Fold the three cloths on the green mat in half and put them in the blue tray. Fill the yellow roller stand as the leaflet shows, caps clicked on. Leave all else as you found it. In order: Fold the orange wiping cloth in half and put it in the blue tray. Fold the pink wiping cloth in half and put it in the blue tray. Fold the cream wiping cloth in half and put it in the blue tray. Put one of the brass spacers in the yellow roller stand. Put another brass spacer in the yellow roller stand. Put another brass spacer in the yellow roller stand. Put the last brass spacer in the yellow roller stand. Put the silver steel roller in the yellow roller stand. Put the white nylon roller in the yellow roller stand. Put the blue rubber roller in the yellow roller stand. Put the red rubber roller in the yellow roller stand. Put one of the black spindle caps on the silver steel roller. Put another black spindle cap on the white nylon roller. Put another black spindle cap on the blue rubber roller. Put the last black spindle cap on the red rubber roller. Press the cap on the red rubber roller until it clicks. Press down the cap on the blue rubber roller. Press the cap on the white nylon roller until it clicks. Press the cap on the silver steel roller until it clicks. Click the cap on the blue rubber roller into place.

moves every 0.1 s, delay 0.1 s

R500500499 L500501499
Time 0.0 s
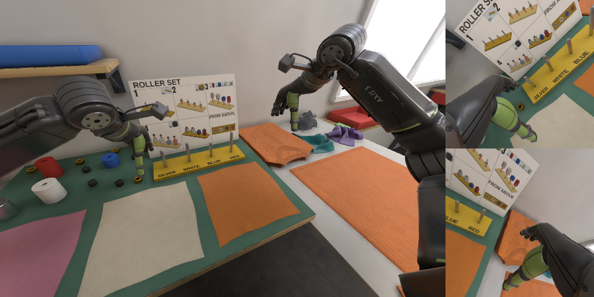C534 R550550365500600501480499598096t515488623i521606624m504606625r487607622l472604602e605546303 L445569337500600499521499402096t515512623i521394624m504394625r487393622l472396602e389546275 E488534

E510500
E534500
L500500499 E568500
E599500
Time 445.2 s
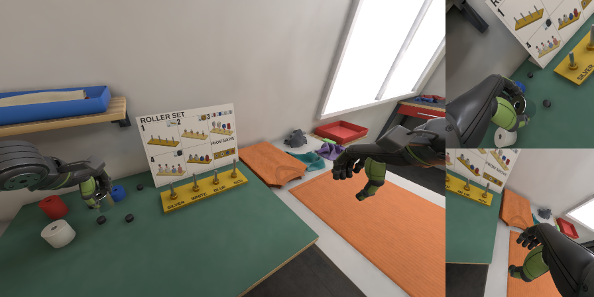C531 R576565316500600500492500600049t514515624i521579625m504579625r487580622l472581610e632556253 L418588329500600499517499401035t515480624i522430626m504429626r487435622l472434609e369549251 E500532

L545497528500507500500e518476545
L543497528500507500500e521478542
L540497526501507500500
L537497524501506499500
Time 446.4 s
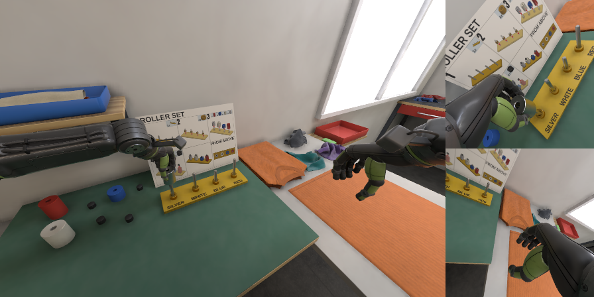C531 R576565316500600500492500600049t514515624i521579625m504579625r487580622l472581610e632556253 L454589353500600500498500400035t515480624i521430626m504429626r487435622l472434609e390537285 E500532

hold
hold
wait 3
L499498498
hold
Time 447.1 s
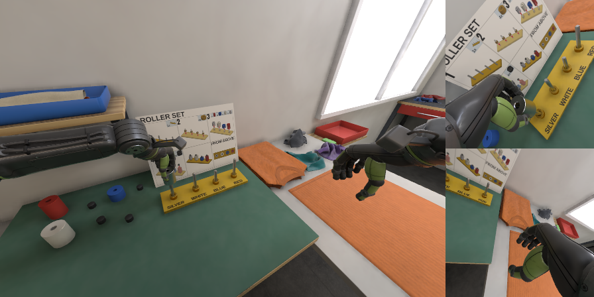C531 R576565316500600500492500600049t514515624i521579625m504579625r487580622l472581610e632556253 L454589353500600500498500400035t515480624i520430625m504429626r487435622l472434609e390537285 E500532

hold
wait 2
L500500499
L500502499
L500503499e501498500
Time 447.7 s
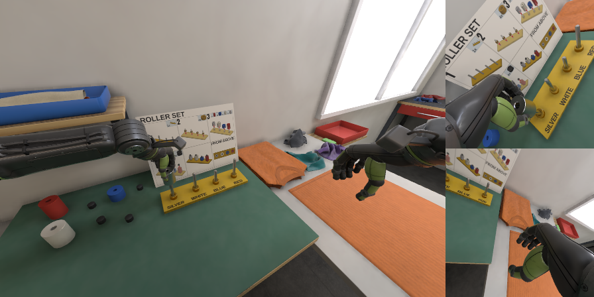C531 R576565316500600500492500600049t514515624i521579625m504579625r487580622l472581610e632556253 L454589353500600500498500400035t515480624i520430625m504429626r487435622l472434609e390537285 E500532

L500503499e501498500
L501503499e500499500
L500504499
L500505499
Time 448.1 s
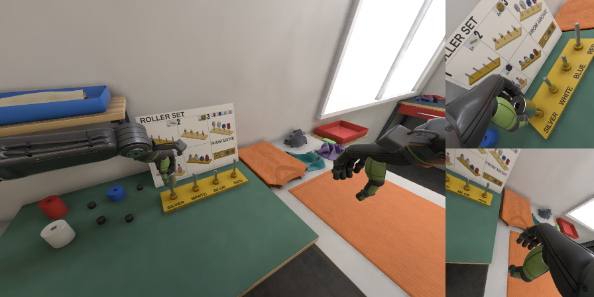C531 R576565316500600500492500600049t514515624i521579625m504579625r487580622l472581610e632556253 L454591353500600500498500400035t515480624i520430625m504429626r487435622l472434609e390537285 E500532

L500507499
L500508499
L500509499
L500512499
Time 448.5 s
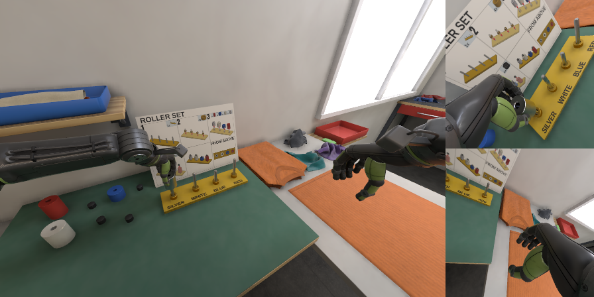C531 R576565316500600500492500600049t514515624i521579625m504579625r487580622l472581610e632556253 L454595353500600500498500400035t515480624i520430625m504429626r487435622l472434609e390539285 E500532

L500515499
L500515499
L500513499t501472492
L499512499
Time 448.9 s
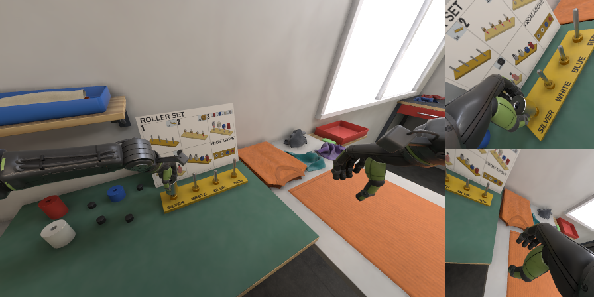C531 R576565316500600500492500600049t514515624i521579625m504579625r487580622l472581610e632556253 L454602353500600500498500400035t515480624i520430625m504429626r487435622l472434609e390542286 E500532

L499509499
L499507500
L500503500
L500501499
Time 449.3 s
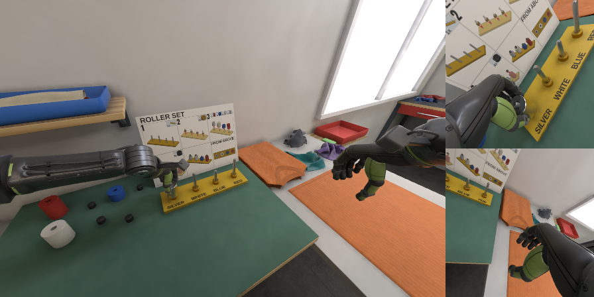C531 R576565316500600500492500600049t514515624i521579625m504579625r487580622l472581610e632556253 L454606353500600500498500400035t515480624i520430625m504429626r487435622l472434609e390544287 E500532

hold
hold
hold
L499500500t501486497i500508498m501506498
Lt500501500i500501500m500501500
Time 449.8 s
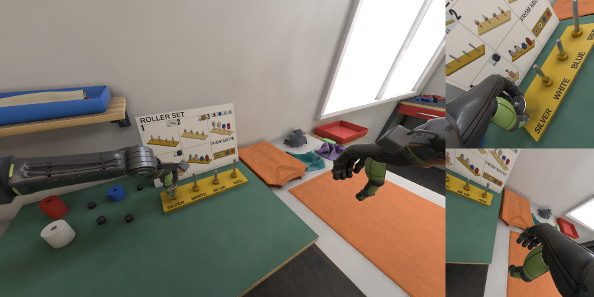C531 R576565316500600500492500600049t514515624i521579625m504579625r487580622l472581610e632556253 L454606353500600500498500400035t515480624i520430625m504429626r487435622l472434609e390544287 E500532

Lt500502500i500498500m500498500r500498500l500498500
L500499499t500503500i500496500m500495500r500495500l500495500
Lt500507500i500489500m500489500r500488500l500484500
Lt500508500i500491500r500488500
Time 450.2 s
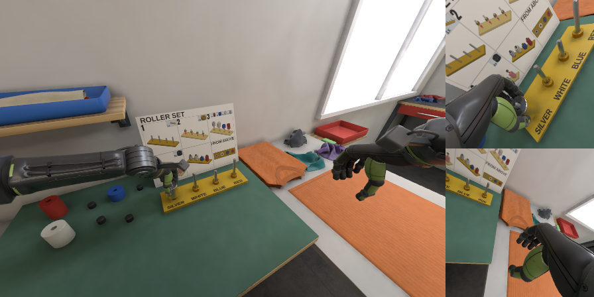C531 R576565316500600500492500600049t514515624i521579625m504579625r487580622l472581610e632556253 L454605353500600500498500400043t515484625i521426625m504425626r487432622l472430609e390544287 E500532

L500502499t500504500m500495499r500489500l500490500
Lt500500499
Lt500498500
Lm500501500
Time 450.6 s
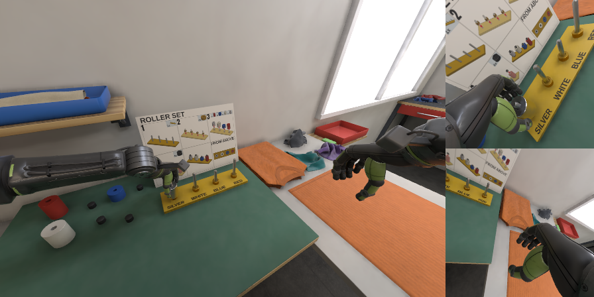C531 R576565316500600500492500600049t514515624i521579625m504579625r487580622l472581610e632556253 L454606353500600500498500400054t515488624i521419625m504418625r487419622l472416610e390544287 E500532

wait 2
L500494499t500501500i500499500m500499500r500499500l500499500
L500488499t500502500i500498500m500497500r500497500l500498500e499491497
L499482499
L499479499t500505500i500495500m500495500r500495500l501495499
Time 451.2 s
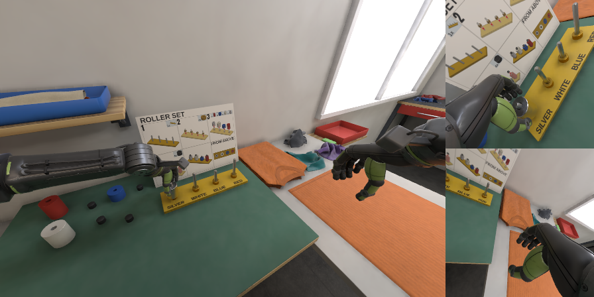C531 R576565316500600500492500600049t514515624i521579625m504579625r487580622l472581610e632556253 L454602353500600500498500400057t515489624i521417625m504417625r487417622l472415610e390541286 E500532

L495478498
L491481495t500504500i500496500m500496500r500496500l500496499
L485489492500499500500
L477497488499497500500t500503500i500498500m500498500r500498500
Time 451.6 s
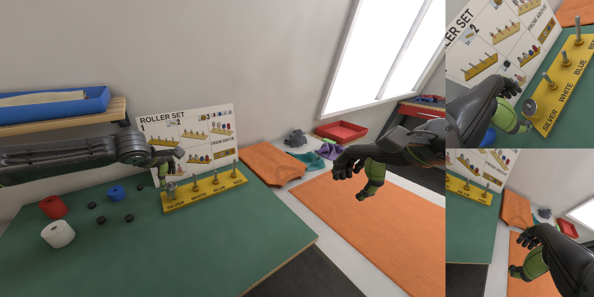C531 R576565316500600500492500600049t514515624i521579625m504579625r487580622l472581610e632556253 L451593352500600500498500400066t515493625i521412626m504412625r487412622l472410609e387539282 E500532

L469501484500495500500
L462502481500494500500t500502500i500498500m500498500r500498500l500499500e477507469
L457503478500493500500e476508463
L454503476500492500500t500502500i500498500m500498500r500498500l500498499
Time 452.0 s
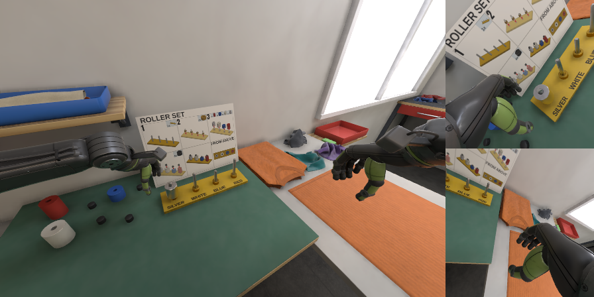C531 R576565316500600500493500600049t514515624i521579625m504579625r487580622l472581610e632556253 L436593344500600500506500400070t515496625i521410626m504410625r487410622l472408608e377542269 E500532

L455503476499492500500
L455503477499492500500
L457503479500493500500
L458504479500493501500
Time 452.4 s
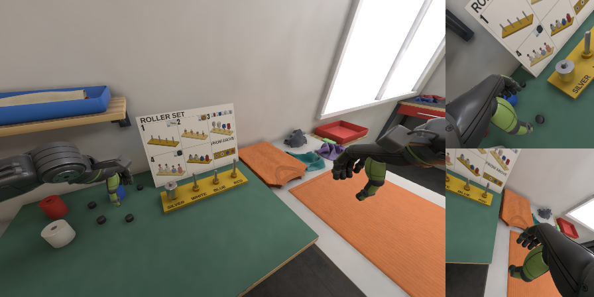C531 R576565316500600500492500600049t514515624i521579625m504579625r487580622l472581610e632556253 L417594334501600500519499402073t515497625i521409626m504409625r487409622l473410609e369551251 E500532

L458505479500493501500
L457506479500494500500
L458507480500494500500
L461508482499494500500
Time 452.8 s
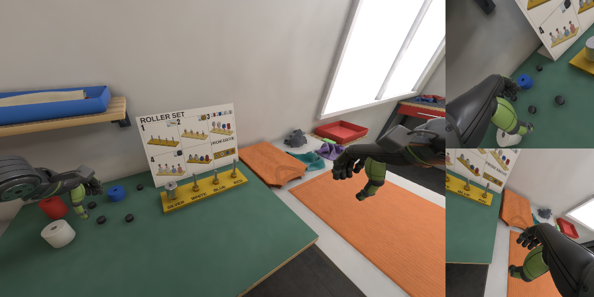C531 R576565316500600500492500600049t514515624i521579625m504579625r487580622l472581610e632556254 L398596325501600500528500404073t515497625i521409626m504409625r487409622l473410609e366560234 E500532

L465508484499495500500
L471508486500496501500e502514476
L476509488500497501500e503514483
L481510490500497500500
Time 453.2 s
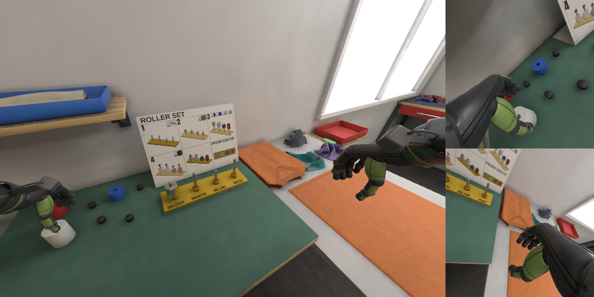C531 R576565316500600500492500600049t514515624i521579625m504579625r487580622l472581610e632556254 L384600318500600500535500406073t515497625i521409626m504409625r487408622l473410609e367566224 E500532

L488509493
L493506496500499500500
L497503499
hold
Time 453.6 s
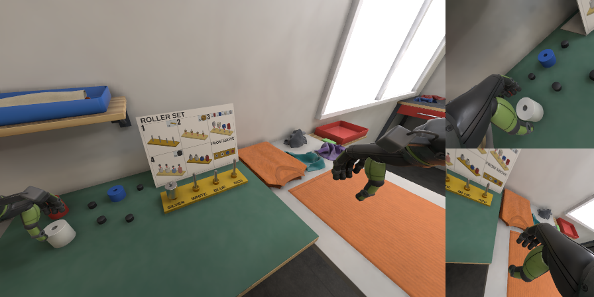C531 R576565316500600500492500600049t514515624i521579625m504579625r487580622l472581610e632556254 L379603316501600500537500407073t515497625i521409626m504409625r487408622l473410609e368568221 E500532

hold
hold
hold
L501501501
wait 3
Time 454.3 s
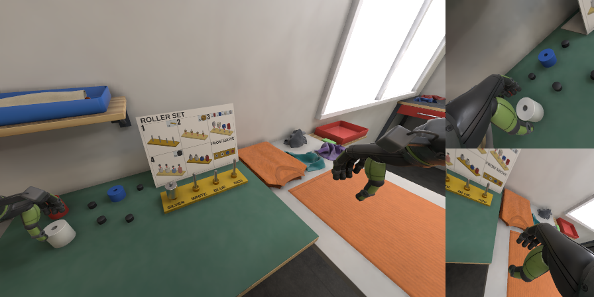C531 R576565316500600500492500600049t514515624i521579625m504579625r487580622l472581610e632556254 L379603316501600500537500407073t515497625i521409626m504409625r487408622l473410609e368568221 E500532

L500504500
L500508500
L500511500
L500513500
L499514500
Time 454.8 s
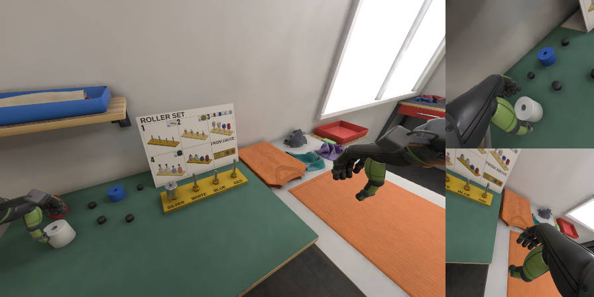C531 R576565316500600500492500600049t514515624i521579625m504579625r487580622l472581610e632556254 L379606316501600500537500407073t515497625i521409626m504409625r487408622l473410609e368568220 E500532

L499514500
L499511500
L500507500
L500504500
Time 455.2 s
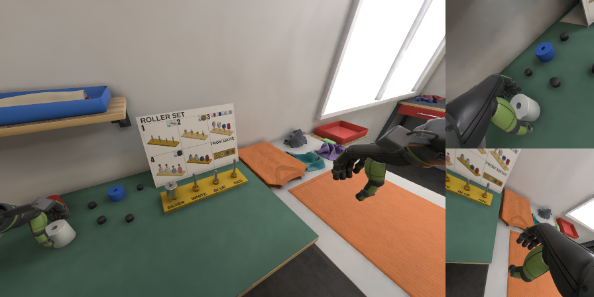C531 R576565316500600500492500600049t514515624i521579625m504579625r487580622l472581610e632556254 L378611316501600500537500407073t515497625i521409626m504409625r487408622l473410609e368568220 E500532

hold
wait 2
Lt500496500i500504500m500505500r500504500l500504500
Ll500504500
Lt500496500i500504500m500505500r500504500l499502500
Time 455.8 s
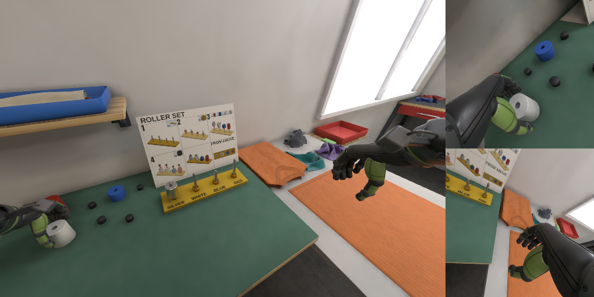C531 R576565316500600500492500600049t514515624i521579625m504579625r487580622l472581610e632556254 L378611316501600500537500407069t515496625i521411626m504411625r487411622l473414610e368568220 E500532

Lt500496500i500504500m500505500r500504500l499498499
Lt500496500i500504500m500505500r500505500l499497498
Lt500496500i500504500m500505500r500505500l499494498
Lt500496500i500504500m500505500r500505500l499492498
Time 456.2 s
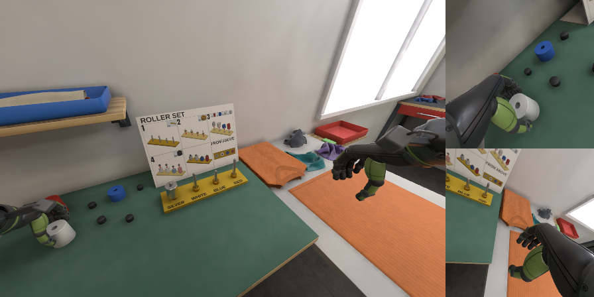C531 R576565316500600500492500600049t514515624i521579625m504579625r487580622l472581610e632556254 L378611316501600500537500407059t515491625i521416626m504418625r487416622l473417611e368568220 E500532

Lt500496500i500505500m500505500r500505500
Lt500496500i500505500m500505500r500505500
Lt500496500i500505500m500505500r500505500
Lt500501500i500505500m500500499r500505500
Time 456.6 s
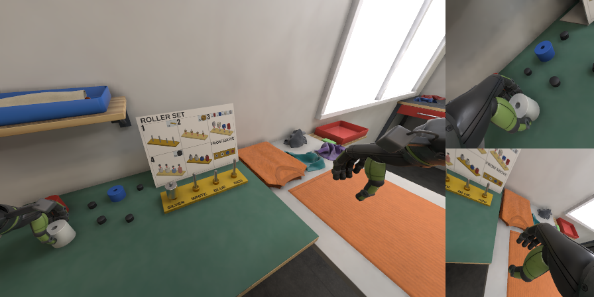C531 R576565316500600500492500600049t514515624i521579625m504579625r487580622l472581610e632556254 L378611316501600500537500407050t515487625i521422626m504422626r487422622l472410609e368568220 E500532

Li500505500m500499500r500506500
Lt501490499i500505499m500504499
Lt502477496i500509498m500507499l500501500
Lt502469493i500513497m500509498
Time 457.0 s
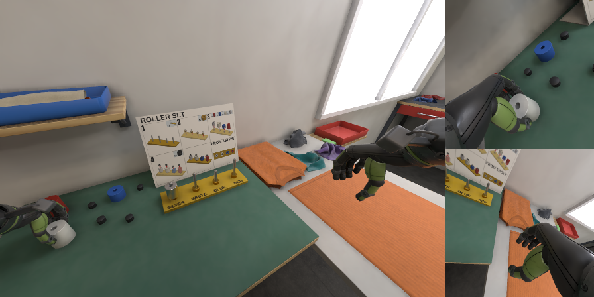C531 R576565316500600500492500600049t514515624i521579625m504579625r487580622l472581610e632556254 L378611316501600500537500407048t515487624i521425625m504423625r487429622l472410609e368568220 E500532

Li500514497l500501500
Li499516497m501511498r500502500l500502501
hold
hold
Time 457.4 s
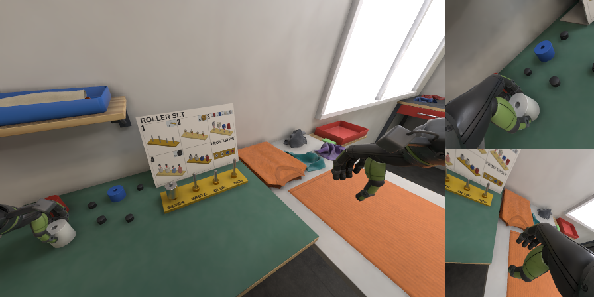C531 R576565316500600500492500600049t514515624i521579625m504579625r487580622l472581610e632556254 L378611316501600500537500407045t516484624i521424625m504423626r487430622l472412609e368568220 E500532

L501495499t501472493l500499500
L501488499
L503482500m501512497r500503499
L507478501
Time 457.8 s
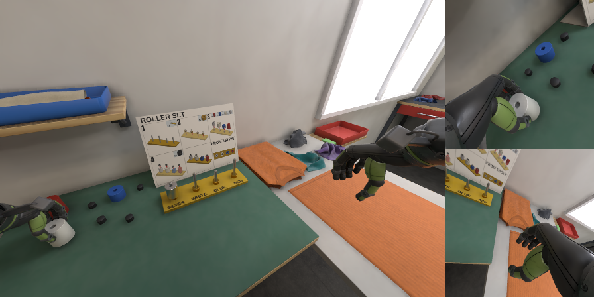C531 R576565316500600500492500600049t514515624i521579625m504579625r487580622l472581610e632556254 L379608316501600500537500407045t516484624i521424625m504423626r487430622l472412610e368567220 E500532

L516475506500501501500
L526475511500503500500
L534476515500505500500
L540478517500506500500
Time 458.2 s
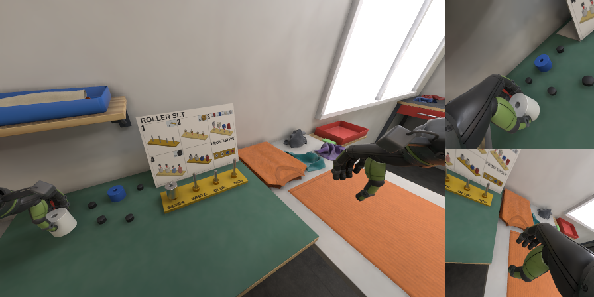C531 R576565316500600500492500600049t514515624i521579625m504579625r487580622l472581610e632556254 L387597319501600500534500406045t516484624i521424625m504423626r487431622l472412610e367563228 E500532

L541481518500506500500
L539484518500506500500
L540485519500507500500
L541485520500507499500e507476536
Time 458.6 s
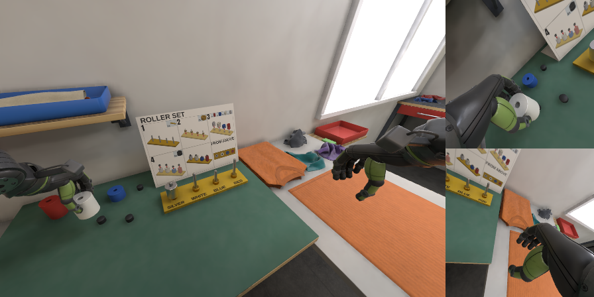C531 R576565316500600500492500600049t514515624i521579625m504579625r487580622l472581610e632556253 L405589327500600500525500403045t516484624i521424625m504423626r487431622l472412610e367554244 E500532

L542487521500507499500e510475537
L542488522500508500500t500472493i500517496e513475537
L543491522500508500500e516477537
L543493522500507500500
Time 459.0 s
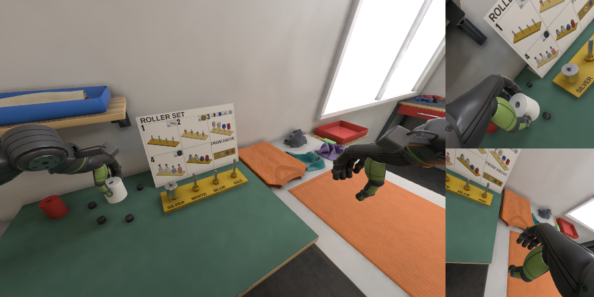C531 R576565316500600500492500600049t514515624i521579625m504579625r487580622l472581610e632556253 L423583336500600499514499401045t516484624i522424625m504423626r487431622l472412610e373543261 E500532

L544496522500507500500
L544498522501508500500
L545500523501508500500e527486535
L546500524500508499500e530487535
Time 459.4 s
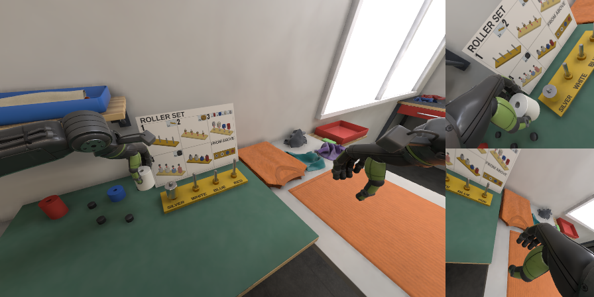C531 R576565316500600500493500600049t514515624i521579625m504579625r487580622l472581610e632556253 L442581346500600499502499400045t515484624i522425625m504423626r487431622l472412610e384536277 E500532

L545500523500507499500e530491532
L543500522501507500500e531495530
L536500518501505500500e528496524
L530501515501504500500e524497519
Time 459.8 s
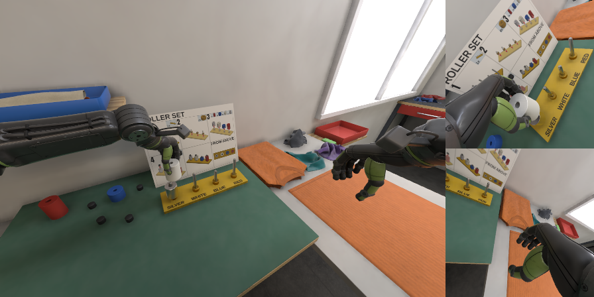C531 R576565316500600500493500600049t514515624i521579625m504579625r487580622l472581610e632556253 L462581357500600499491499400045t515484624i522425625m504423626r487431622l472412610e398533290 E500532

L525503512501504500500e520499515
L520504510500503499500e517501512
L514504507
L508504504501501500500
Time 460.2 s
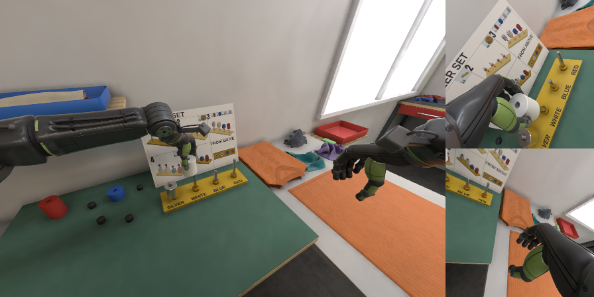C531 R576565316500600500493500600049t514515624i521579625m504579625r487580622l472581610e631556253 L472583362500600499486499401045t515484624i522425625m504423626r487431622l472412610e405533296 E500532

hold
hold
L499500499
hold
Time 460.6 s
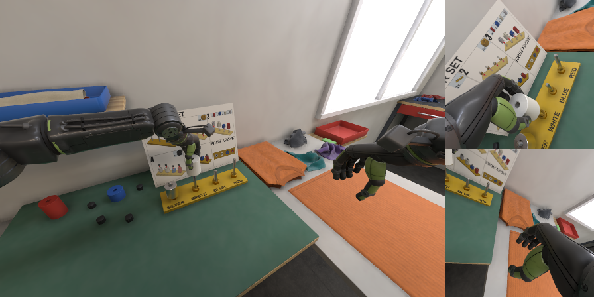C531 R576565316500600500492500600049t514515624i521579625m504579625r487580622l472581610e631556253 L474583363500600500486500401045t515484624i522425625m504423626r487431622l472412610e406533296 E500532

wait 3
L499500498
hold
L499499499
hold
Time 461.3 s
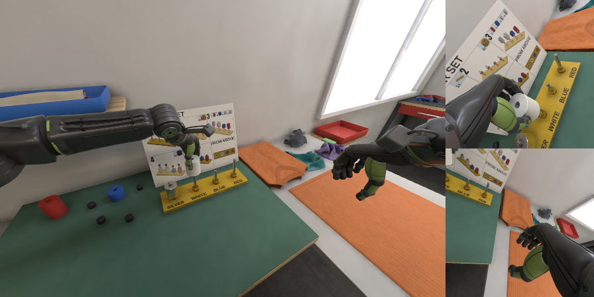C531 R576565316500600500492500600049t514515624i521579625m504579625r487580622l472581610e631556253 L474583363500600500486500401045t515484624i522425625m504423626r487431622l472412610e406533296 E500532

hold
L499501499i498516497m500513496r501502500
L499502500
L499503500
L499504499r501501500
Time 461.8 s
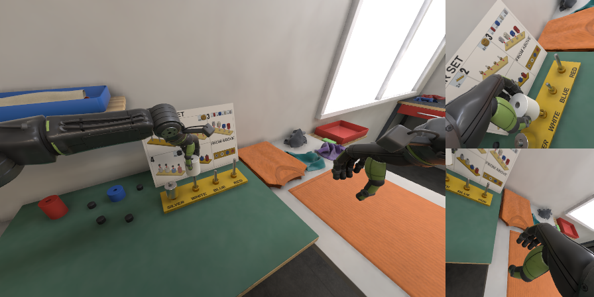C531 R576565316500600500492500600049t514515624i521579625m504579625r487580622l472581610e632556253 L473584363500600500486500401045t515484624i521424625m504423626r488431622l472412610e406533296 E500532

L500505499
L500506499
L500506499
L499507499
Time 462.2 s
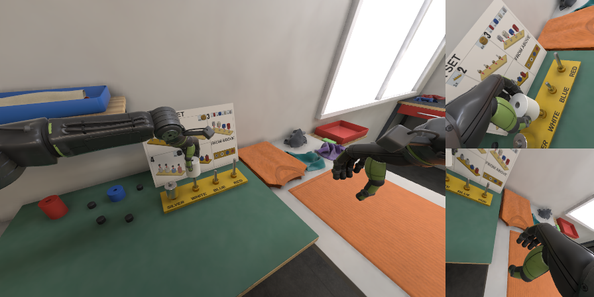C531 R576565316500600500492500600049t514515624i521579625m504579625r487580622l472581610e631556253 L473586363500600500486500401045t515484624i521424625m504423626r488431622l472412610e406534297 E500532

L499509499
L499511499
L499514500
L499517500
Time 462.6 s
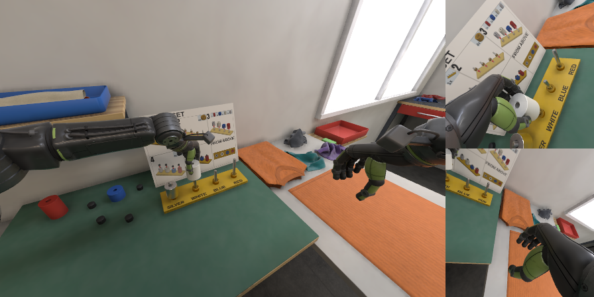C531 R576565316500600500492500600049t514515624i521579625m504579625r487580622l472581610e631556253 L473590363500600500486500401045t515484624i521424625m504423626r488431622l472412610e405537297 E500532

L499518499
L499518499500500500500e500505502
L499518500e501504502
L499516500
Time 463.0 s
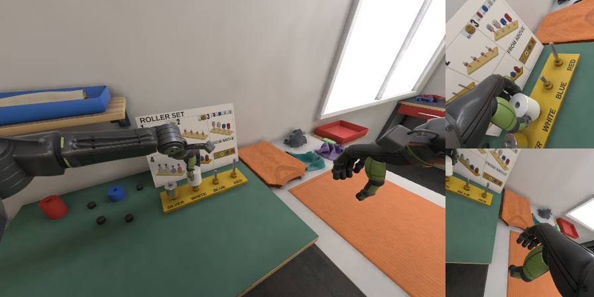C531 R576565316500600500492500600049t514515624i521579625m504579625r487580622l472581610e631556253 L473598363500600500486500401045t516484624i521424625m504423625r488431622l472412610e405540298 E500532

L499512499
L499508499
L499506500
L499503500t499472493r500501499
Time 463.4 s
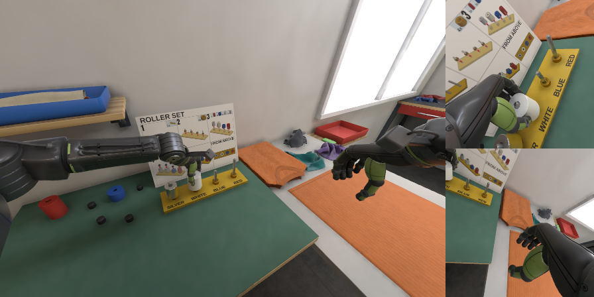C531 R576565316500600500492500600049t514515624i521579625m504579625r487580622l472581610e631556253 L474603363500600500486500401045t516484624i521424625m504424625r488431622l472412610e405542299 E500532

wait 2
Lt499485498i500508499m500506499r500501500
Lt501500500i500500501m500501500r500500501l500499500
Lt500502500i500498500m500498500r500498500l500498499
L499501499t500504500i500496500m500496500r500495500l500496499
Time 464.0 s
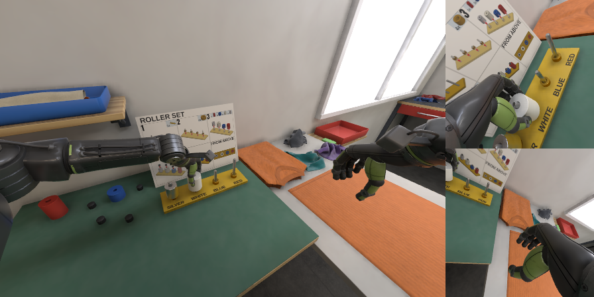C531 R576565316500600500492500600049t514515624i521579625m504579625r487580622l472581610e631556253 L473603363500600500486500401048t517486624i521423626m504423626r488431622l472412610e405542299 E500532

L499501499t499508499i500490499m500490499r500484500l500491497
Lt499507500m500492500r500486500l500494498
Lt499503500i500495500m500496500r500490499l500499500
Ll500504501
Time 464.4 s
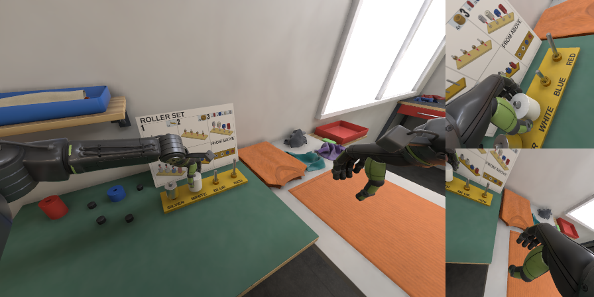C531 R576565316500600500492500600049t514515624i521579625m504579625r487580622l472581610e632556253 L473603363500600500486500401065t516494624i521414625m503414625r488416622l472405607e405542299 E500532

Ll500506502
Lt500499500l500505502
hold
hold
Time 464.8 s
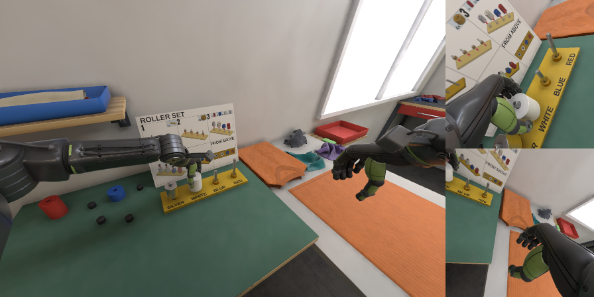C531 R576565316500600500492500600049t514515624i521579625m504579625r487580622l472581610e632556253 L473603363500600500486500401064t515493624i521414626m503414625r488414621l472411609e405542299 E500532

L500494499m501499500r499499500l501500500
L500487499t500502500i500498500m501498500r499498500l500498499
L499480499m500498500
L498478499t500504500i500496500m500496500r500496500l500496499
